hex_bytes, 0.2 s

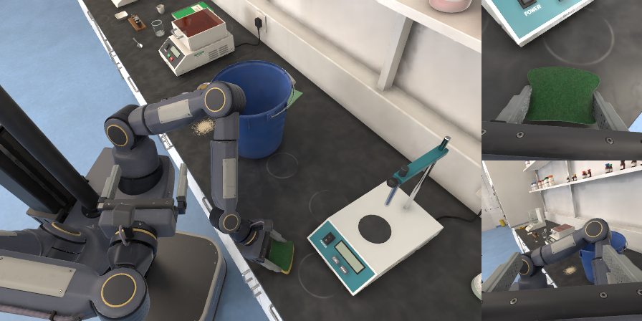R -217 457 336, -3 7 100, 99 11 2, 110. L 11 941 357, 63 76 -18, -26 -1 -97, 77. Camera 962, -9 79 61, 99 11 0

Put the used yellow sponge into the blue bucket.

8008007FF8008008000008008018008008008004F2
